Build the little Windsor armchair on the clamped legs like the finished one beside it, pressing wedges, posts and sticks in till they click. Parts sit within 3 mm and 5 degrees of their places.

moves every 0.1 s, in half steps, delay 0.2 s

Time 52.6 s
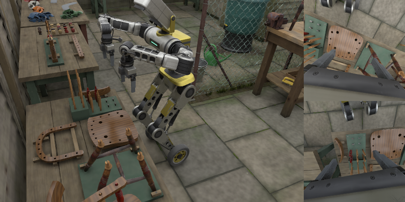C535 R437685615500600500551500414110e423641685 L474680534500600500551500414110e543635514

hold
B499500503
B495500510
B490500520
B484500531
R501500499 L503500500 B480499540
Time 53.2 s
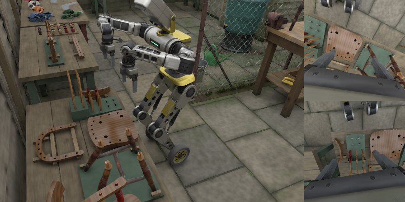C535 R440685614500600500554500416110e423641683 L479680533500600500554500416110e549635515

B476499549
B472498557
B468498563
R503498500 L503498500 B466498568
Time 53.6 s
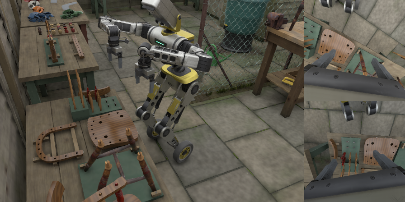C535 R453685606500600500565500424110e427641672 L504680532500600500566500424110e575635525

B464498573
B463497577
B461497578
B461497578
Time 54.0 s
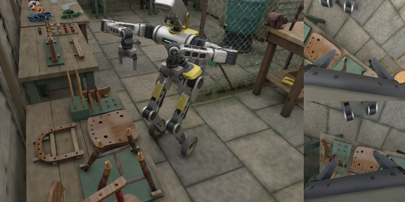C535 R476685598500600500581500441110e435641656 L542680537500600500581500441110e613635546

B462497578
B463497576
B465498572
B467498566
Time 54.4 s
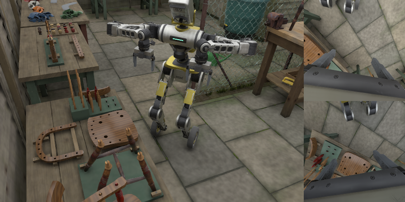C535 R501685595500600500592500462110e447640642 L580680552500600500592500462110e646635578

B470498560
B474499554
B478499546
R499502499 B482499537
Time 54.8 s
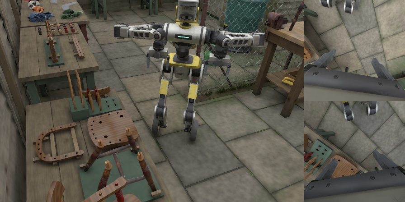C535 R521684598500600500598500480110e459640634 L606680571500600500598500480110e667635608

L497500500 B486500527
R497500500 B492500517
L497502497 B497500507
B502500506
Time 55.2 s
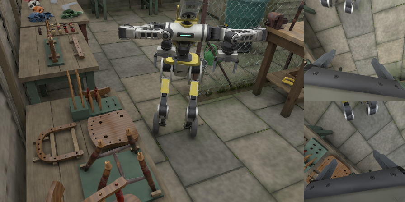C535 R530684600500600500599500489110e465641631 L617680581500600500599500489110e674635623

B508500513
B514500524
L501500499 B519501534
L503500500 B525501544
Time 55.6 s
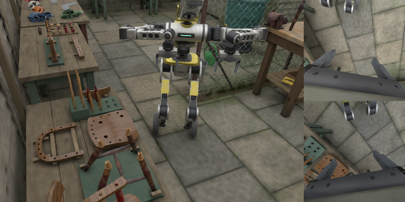C535 R533684595500600500600500493110e467641623 L621680580500600500600500493110e677635624

B530502553
R501502499 B534502560
B537502566
R501500499 B539502571
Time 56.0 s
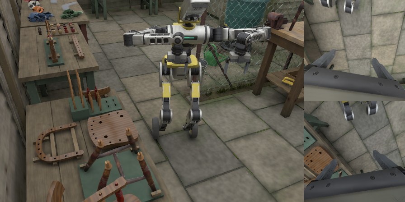C535 R548685578500600500600500509110e479641595 L638680576500600500600500509110e686635629

R501500499 B541503575
L501500501 B543503577
B544503578
B544503577
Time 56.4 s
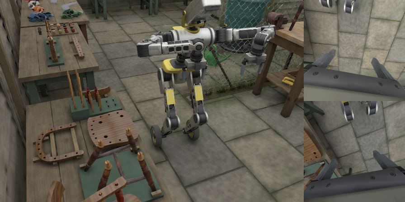C535 R575685558500600500595500531110e504641559 L663680577500600500595500531110e697635639

B542503575
B540503572
B538503567
B535502561
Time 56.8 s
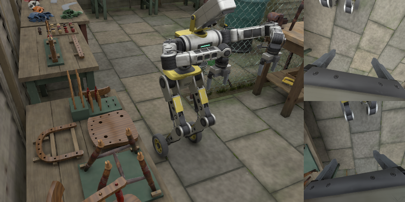C535 R606685544500600500585500552110e537641529 L687680583500600500585500552110e706635652

B530502554
B525501546
L500500500 B520501537
R497500500 B515500527
